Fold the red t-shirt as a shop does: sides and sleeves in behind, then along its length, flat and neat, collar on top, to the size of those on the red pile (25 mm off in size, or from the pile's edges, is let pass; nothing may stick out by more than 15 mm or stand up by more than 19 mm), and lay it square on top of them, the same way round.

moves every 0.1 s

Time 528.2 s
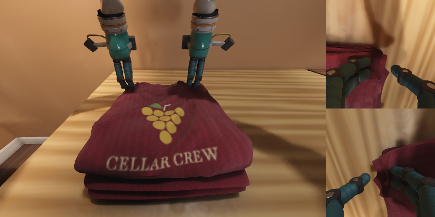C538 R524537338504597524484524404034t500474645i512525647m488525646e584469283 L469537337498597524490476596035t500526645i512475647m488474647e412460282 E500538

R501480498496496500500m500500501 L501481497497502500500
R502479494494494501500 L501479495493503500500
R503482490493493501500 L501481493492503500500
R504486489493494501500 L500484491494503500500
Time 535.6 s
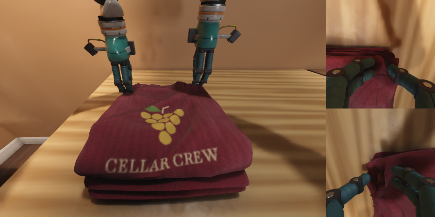C538 R527535335500600507497507400035t500474645i512526647m488525647e584468283 L469541332500599511496489599020t500520645i512482647m488483647e413462282 E500538

L500500497501500500500t500496500i500505500m500505500
L500499498502500500500t500496500i500505500m500505500
L500499497t500496500i500505500m500505500
L500500497502500500500t500496501i500505500m500506500
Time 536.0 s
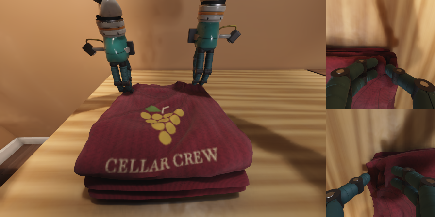C538 R527535335500600507497507400035t500474645i512526647m488525647e584468283 L469541331500599513496487599010t500515645i512488647m488488647e412462282 E500538

L500500497503500500500t500496501i500505500m500506500
L500500497504500500500t500495500i500506500m500506500
L500500497504500500500t500494500i500506500m500506500
L500500497504500500500t500494500i500506500m500506500
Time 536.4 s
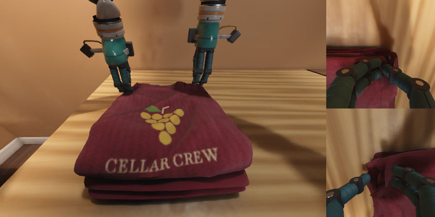C538 R527535335500600507497507400035t500474645i512526647m488525647e584468283 L469541330500598519496481598000t500510646i512494647m488495647e410461281 E500538

Lt500494500i500506500m500506500
Lt500494500i500505500
Lt500494499m500503499
Lt500489495i500509496m500510496
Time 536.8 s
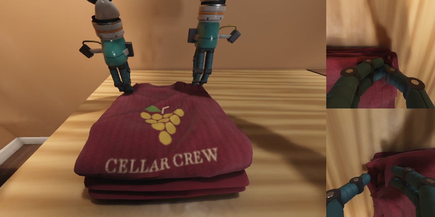C538 R527535335500600507497507400035t500474645i512526647m488525647e584468283 L469541329500598520496480598000t500506647i512497648m488498648e409461281 E500538

Lt500479488i500518491m500517491
Lt500472482i500524486m500522487
Lt500474483
Li500521487
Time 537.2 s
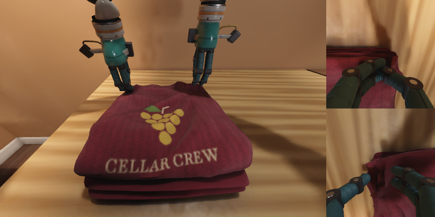C538 R527535335500600507497507400035t500474645i512526647m488525647e584468283 L469541329500598520496480598000t500501644i512501646m488502645e409461281 E500538

hold
Li500520488
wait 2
L500498500
L500495500
L500493500
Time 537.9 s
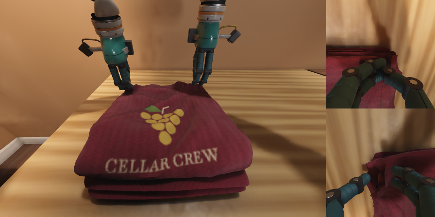C538 R527535335500600507497507400035t500474645i512526647m488525647e584468283 L469540329500598520496480598000t500501644i512501646m488503645e409460280 E500538

L500492500
L500492500t500478485
L500492500
L499493500
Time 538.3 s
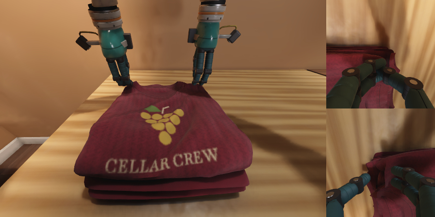C538 R527535335500600507497507400035t500474645i512526647m488525647e584468283 L469536329500598520496480598000t500500644i512501646m488503645e409458280 E500538

L500494500
L500497500
Le502495500
hold
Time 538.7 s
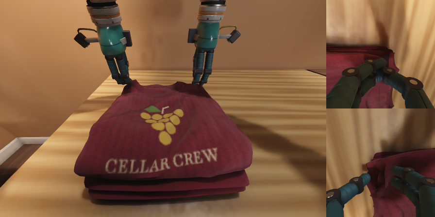C538 R527535335500600507497507400035t500474645i512526647m488525647e584468283 L469535329500598520496480598000t500500644i512501646m488503645e409457280 E500538

hold
hold
hold
L500500502
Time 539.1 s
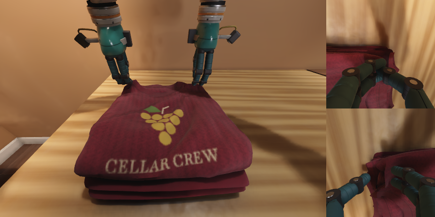C538 R527535335500600507497507400035t500474645i512526647m488525647e584468282 L469535329500598520496480598000t500500644i512501646m488503645e409457280 E500538

L500500503
L500500504
L500500506
L499501507
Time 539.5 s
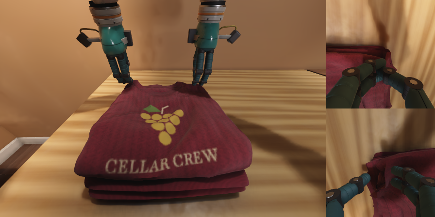C538 R527535335500600507497507400035t500474645i512526647m488525647e584468282 L469535332500598520496480598000t500500644i512501646m488503645e410457280 E500538

L499501507
L500501507
L500501507
L499501507
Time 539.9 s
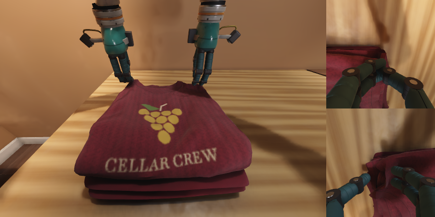C538 R527535335500600507497507400035t500474645i512526647m488525647e584468282 L469536335500598520496480598000t500500644i512501646m488503645e411458281 E500538

L500500506
L500500505
L499500504
hold
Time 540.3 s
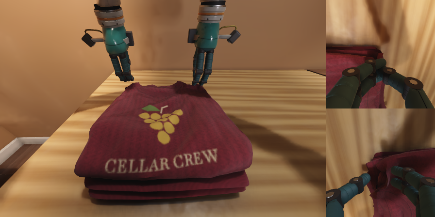C538 R527535335500600507497507400035t500474645i512526647m488525647e584468282 L468536337500598520496480598000t500500644i512501646m488503645e412459281 E500538

L500501501
hold
L500500500t500505502i500495501m500493502
hold
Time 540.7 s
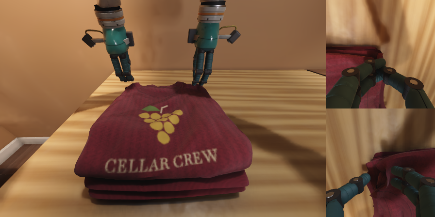C538 R527535335500600507497507400035t500474645i512526647m488525647e584468282 L469536337500598520496480598000t500502644i512499647m488501646e412459281 E500538

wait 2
Lt500504501i500498500m500496501
Li500499500
Lt500503501
Lt500503501m500496501
Li500499500
Lt500504500m500495501
hold
Lt500503500m500496501
R501499500500499500500 L500499500t500503501i500499500
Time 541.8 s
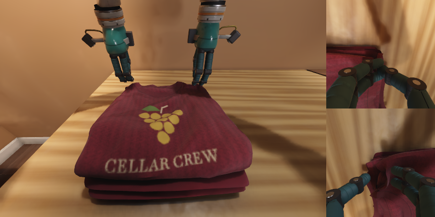C538 R527535335500600507497507400035t500474645i512526647m488525647e584468282 L468536337500598520496480598000t500503643i512497646m488499645e412459281 E500538

R504494499501497500500 L497493498500503500500t500509502i500493501m500489503
R508487497502495500500 L494486495501506500500t500520502i500483501m500479503
R511481494504492500500 L492481493502509500500t500525502i500482501m500473503
R513480492505489500500 L491479491502511500500t500520501i500481501m500479501
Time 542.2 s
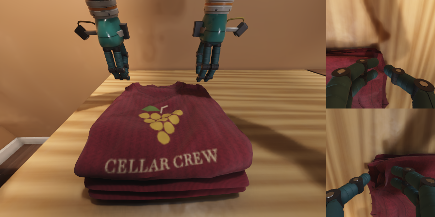C538 R530530333499599511505511401035t500474645i512526647m488525647e589465281 L466531335501598521504479598017t500518645i512485647m488484647e408455279 E500538

R513483491506487501500 L490481489503512500500m500488500
R512487489507487501500 L490486487504513500500t500504500i500493500m500496499
R511492488508487501500 L490492486505513499500
R511496488508487502500 L491494486506513498500t500499501m500501500
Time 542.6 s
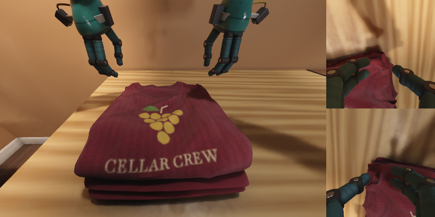C538 R535524329495598521524522405035t500474645i512526647m488525647e600462275 L462524330506596527522473594038t500529645i512474647m488473647e398451274 E500538

R510498486508487503500 L491496485506513498500m500501500
R509497485509488504500 L492497485507512498500
R509498485509488504500 L492498484508512497500t500499500i500501500m500501500
R509498485509488504500 L492497484508512496500
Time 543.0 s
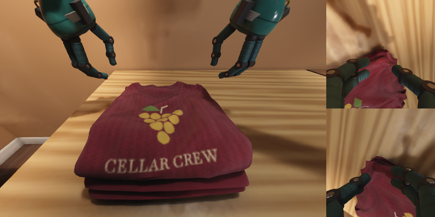C538 R539523323485594532539535415035t500474645i512526647m488525647e612461266 L459523323516592535538462584037t500528646i512474647m488473647e388451266 E500538

R508499485509488504500 L492498484508512495500t500498500m500501500
R507499485509488505500 L493499484508512495500m500501500
R507499484508488506500 L494499484507512495500t500499500
R507499484508488506500 L495499484507512495500
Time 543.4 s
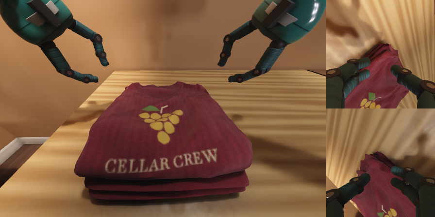C538 R542522316472587540550549429035t500474645i512526647m488525647e623461255 L456522316529586541549449571035t500526646i512475647m488474647e378451255 E500538

R506500485508488506500 L495499484507512494500
R505500485508488507500 L495499484507512493500
R504500485507488507500 L496500485507512493500e486497476
R503501485506488507500 L497501485506512493500e489496479
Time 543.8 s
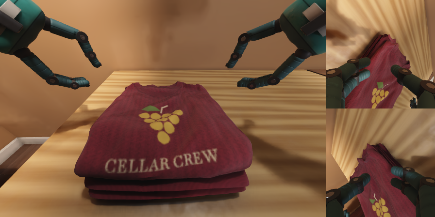C538 R544521310456578544556562446035t500474645i512526647m488525647e631460243 L455521309545578544556437555035t500526646i512475647m488475647e371451244 E500538

R502502485506488507500 L498501485506512493500
R502502486506487507500 L499502485505513493500
R501501486505487508500 L499501486505513493500
R501502487504488508500 L499502487505512493500
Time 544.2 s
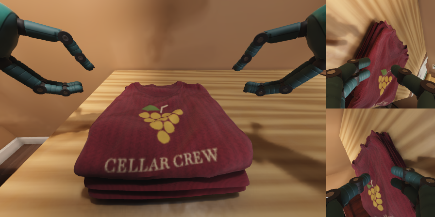C538 R544521303439569540557573462035t500474645i512526647m488525647e635458234 L454521303561569540557427538035t500526646i512475647m488475647e367450237 E500538

R501503488504488507500 L499503488504512493500
R501503489504489506500 L499503488504511494500e493515487
R501504488504489507500 L499503488504511493500e492521486
R500504487504487508500 L499503487503513492500e492523486
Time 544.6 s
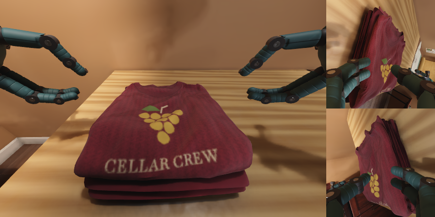C538 R544523298426559533554580476035t500474645i512526647m488525647e637460229 L454523297573560533555420525035t500526646i512475647m488475647e364455231 E500538

R500505486503486508500 L500504486503514491500
R500503487503487509500 L500503487504513491500
R500506486502487509500 L499506487503513491500
R500505486502486509500 L500505487502513491500
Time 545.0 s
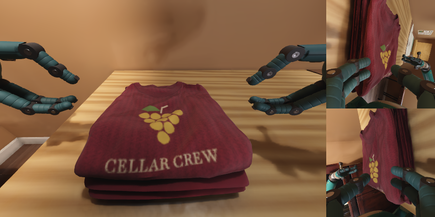C538 R544525291414548519547588489035t500474645i512526647m488525647e638470225 L454524291585549519547413511035t500526646i512475647m488475647e362465227 E500538

R500504487502487509500 L500505488502512491500
R500505489501489508500 L499505489501511492500
R500505491501490506500 L499505490501510493500
R500504492501492505500 L500504492500508494500
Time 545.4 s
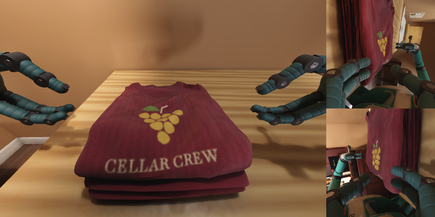C538 R544526286407537504537593498035t500474645i512526647m488525647e637478225 L454526286593537505537407502035t500526646i512475647m488475647e362473227 E500538

R500502494500495504500 L500503495500506496500
hold
R500500500500499500500
hold
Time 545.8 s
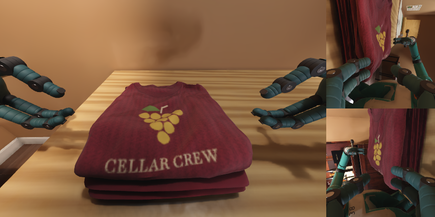C538 R544527285406534500534594500035t500474645i512526647m488525647e637481225 L454527284594534500534406500035t500526646i512475647m488475647e363476228 E500538

hold
B495500500
B483500501
B469500501
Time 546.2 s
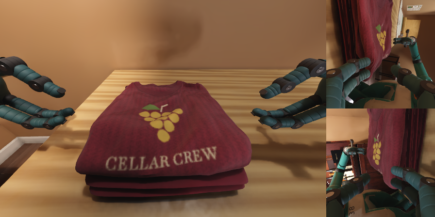C538 R544527285406534500534594500035t500474645i512526647m488525647e637480224 L454527284594534500534406500035t500526646i512475647m488475647e363475226 E500538

B462500502
B465499502
B479499501
R500502504
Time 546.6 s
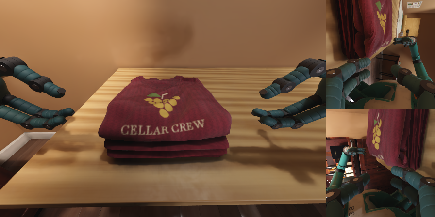C538 R544526285406534500534594501035t500474645i512526647m488525647e637481227 L454527284594534500534406499035t500526646i512475647m488475647e363476229 E500538

hold
hold
hold
hold
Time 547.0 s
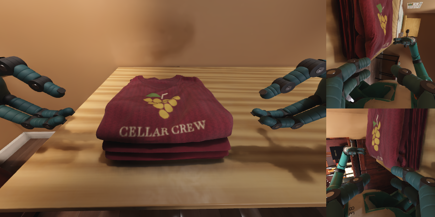C538 R544527285406534500534594500035t500474645i512526647m488525647e637481225 L454527284594534500534406500035t500526646i512475647m488475647e363475227 E500538

hold
hold
B499500500
B490500500
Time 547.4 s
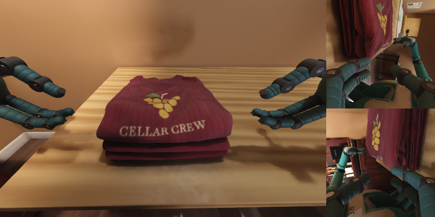C538 R544527285406534500534594500035t500474645i512526647m488525647e637481225 L454527284594534500534406500035t500526646i512475647m488475647e363475227 E500538

B474500500
B459500500
B450499500
B447499500
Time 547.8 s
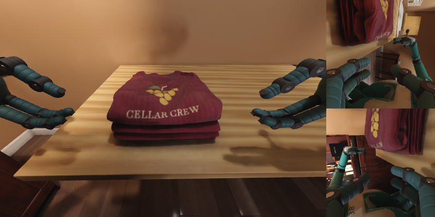C538 R544527285406534500534594500035t500474645i512526647m488525647e637481225 L454527284594534500534406500035t500526646i512475647m488475647e363476228 E500538

B452500500
B463500500
B479500500
hold
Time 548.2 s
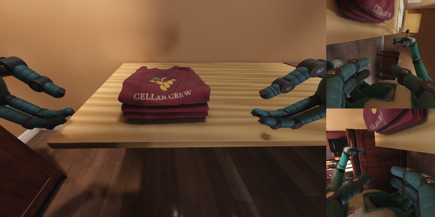C538 R544527285406534500534594501035t500474645i512526647m488525647e637481226 L454527284594534500534406500035t500526646i512475647m488475647e363476229 E500538

hold
hold
hold
hold
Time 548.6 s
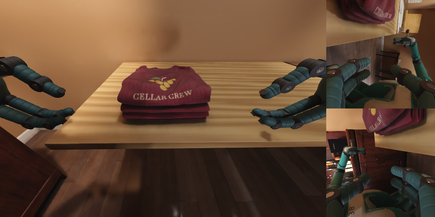C538 R544527285406534500534594500035t500474645i512526647m488525647e637480225 L454527284594534500534406500035t500526646i512475647m488475647e363475227 E500538

hold
hold
hold
hold
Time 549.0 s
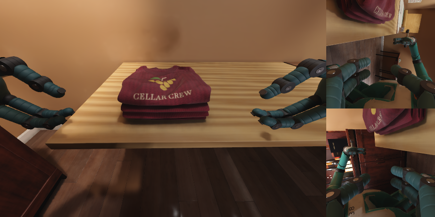C538 R544527285406534500534594500035t500474645i512526647m488525647e637481225 L454527284594534500534406500035t500526646i512475647m488475647e363475227 E500538

R500499501500503498500 L500499501500498502500
R499498503500506496500 L501498503500495504500
R499497504499508494500 L501497504500493506500
R499497505499509493500 L501497504499491508500
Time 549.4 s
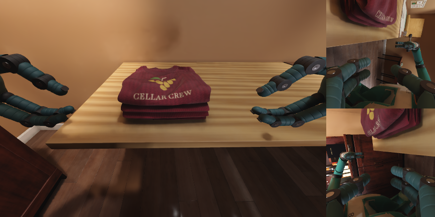C538 R544526286408539507539592497035t500474645i512526647m488525647e638477224 L454526286592539506539408502035t500526646i512475647m488475647e362472227 E500538

R498497506499510491500 L502497505499489509500
R498497507499512490500 L503497506499488509500
R497496507498513491500 L503497507498488509500
R497497507497513491500 L503497507497487509500
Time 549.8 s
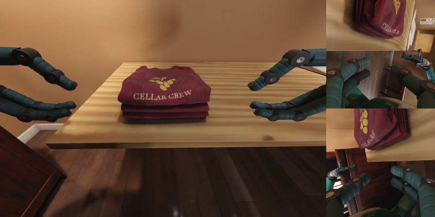C538 R543525289417552521550586487035t500474645i512526647m488525647e638467225 L455525289583551520550414512035t500526646i512475647m488475647e362464226 E500538

R497498508497513492500 L504498507497487508500
R497498508498512493500 L504498507497488508500
R497498506498511494500 L503499506497490507500
R497498505497509495500 L502498505498491505500e506482510
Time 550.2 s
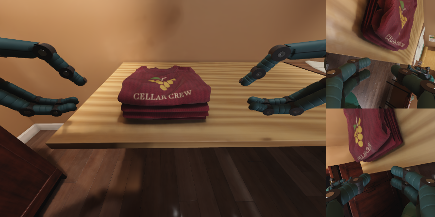C538 R542524292428561533556579475035t500474645i512526647m488525647e636458229 L456525292572561532556421525035t500526646i512475647m488475647e364455230 E500538

R497499504497508496500 L502499504498492504500e506485510
R497500505497509495500 L503499504497491505500
R497499506497511495500 L504500505497489505500
R496499508497513495500 L504499508497487505500
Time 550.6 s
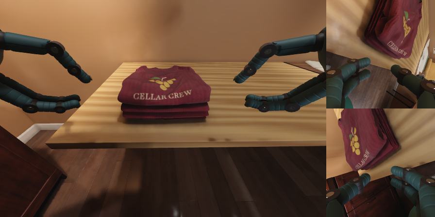C538 R541524295437567539557574464035t500474645i512526647m488525647e635458232 L458524294563567539557426535035t500526646i512475647m488475647e366451234 E500538

R495499509496514495500 L504499509496486505500
R495499510496514495500 L505499510496485505500
R495499510496515495500 L505500510496485505500
R495500509496515496500 L506500509496485504500
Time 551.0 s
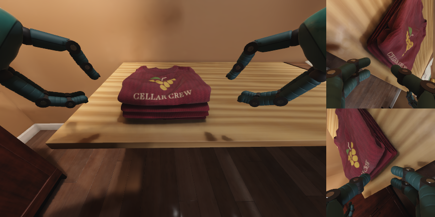C538 R539524299452574547553567448035t500474645i512526647m488525647e633463240 L459524298548574547553433551035t500526646i512475647m488475647e368456241 E500538

R494501509496515497500 L506500509496485503500
R493502509496515497500 L506502509496485503500
R493503510496515497500 L507503509496485503500
R493504510496515497500 L508504509496485503500
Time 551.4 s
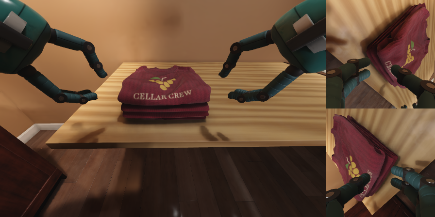C538 R536525303467579551543561434035t500474645i512526647m488525647e627469250 L462525302534579551543439566035t500526646i512475647m488475647e373460251 E500538

R492506509496515497500e479511526 L508506509496485503500
R491506509496515498500e478510526 L508507509496485502500
R492507509496516498500e477511524 L508507509496484501500
R492509509496515499500 L509509508496484501500
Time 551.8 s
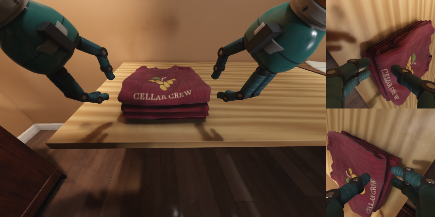C538 R533528307482583552528555421035t500474645i512526647m488525647e617475261 L465528306519583552528445578035t500526646i512475647m488475647e382466262 E500538

R491507510497515499500 L510508509497485501500
R491510509497515499500 L509510509497485501500
R491509509497514499500e477505518 L508509509497486501500
R492508508498513500500e480501515 L508508508498488500500
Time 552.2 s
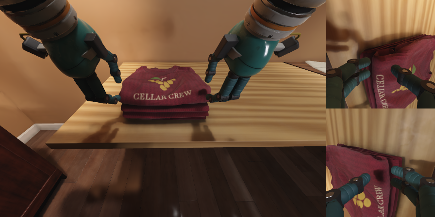C538 R530532311494586551510551415035t500474645i512526647m488525647e607479269 L468532310506586551510449585035t500526646i512475647m488475647e392471270 E500538

R493506507499510500500 L507507506498490500500
R495505505499507500500 L505505504499492500500
R498502503500504500500 L503502502
hold
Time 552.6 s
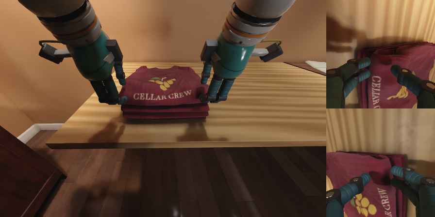C538 R528534314500587550500550413035t500474645i512526647m488525647e602480272 L471534312500586550500450586035t500526646i512475647m488475647e397474273 E500538

hold
R500501499 L500501500
R500504500499500500500 L500503500499500500500
R500507500 L501506501
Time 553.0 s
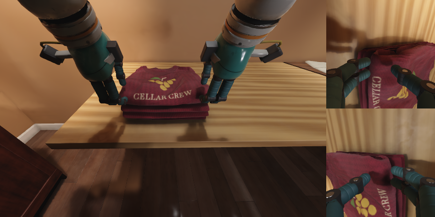C538 R528534314500587550500550413035t500474645i512526647m488525647e602481272 L471535312500587550500450587035t500526646i512475647m488475647e397474274 E500538

R500509499499500500500 L502509501499500500500
R500511499499500500500 L502511500499500500500
R500512499498500500500 L502511500499500500500
R500512499 L502511501498500500500
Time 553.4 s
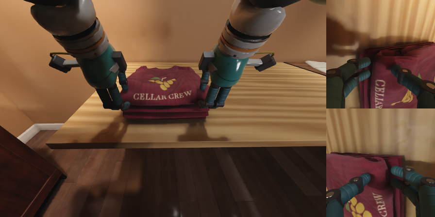C538 R528539313500588548500548412035t500474645i512526647m488525647e602483272 L471539312500587549500451587035t500526646i512475647m488475647e399477274 E500538

R500510499499500500500 L502510501
R500507500 L502508500
R500504500
hold
